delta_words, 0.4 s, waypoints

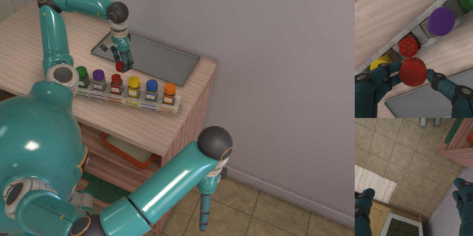R 122 797 419, 0 100 0, -6 0 100, 126, tips 0 -75 146, 12 74 147, -12 74 147. L -146 913 1045, 1 100 1, -62 0 78, 35, tips 0 27 145, 12 -27 147, -12 -25 147. Base. Camera 1947, 6 76 65, 100 -8 0

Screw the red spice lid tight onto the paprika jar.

R right 0 L left 22 down 5 near 30 tipnear 1 cw 1 tipleft 1 close 15t500480493i500517495m500516495 B500500500
